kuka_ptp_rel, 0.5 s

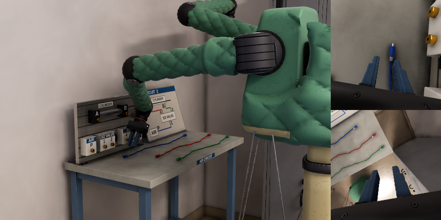R joints 109 0 81 92 -105 -92 -77, 602 -804 1388, 6 -9 -99, -31 -95 7, 26. L joints 85 -6 -118 60 -95 89 -28, 845 -144 867, 5 49 -87, 99 -12 -1, 26. Torso joints 795. Base. Camera -377 1593 1381, 50 -85 -16, -86 -51 0

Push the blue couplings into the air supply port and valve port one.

R: PTP_REL {A1 -0.05, A2 0.07, A3 0.05, A4 -0.28, A5 0.05, A6 -0.02, A7 0.22}
L: PTP_REL {A1 -0.41, A2 -0.54, A3 0.01, A4 -1.33, A5 0.07, A6 0.00, A7 -0.16}
